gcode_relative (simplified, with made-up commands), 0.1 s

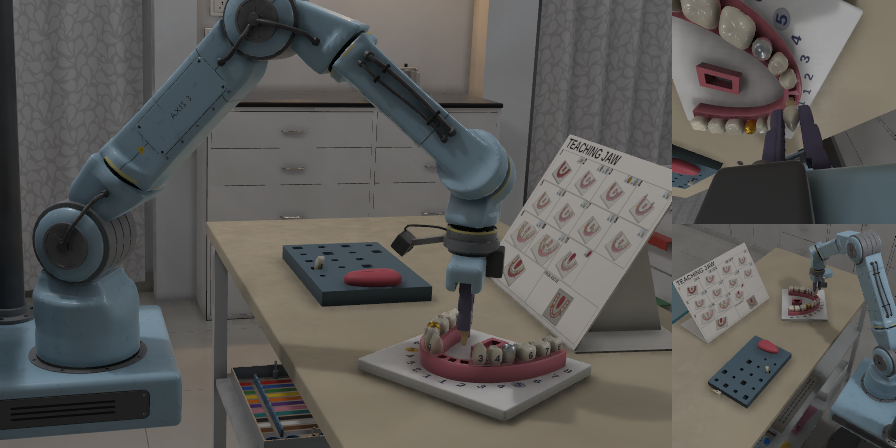R 530 -270 100, 0 0 -100, -47 -88 0, 15. Base. Camera 41 -1372 494, 26 94 -23, 96 -26 3

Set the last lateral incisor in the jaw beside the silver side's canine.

G91 G1 X-0.1 Y-1.1 Z-3.0 A-0.3 B-0.2 C0.4 S10.8
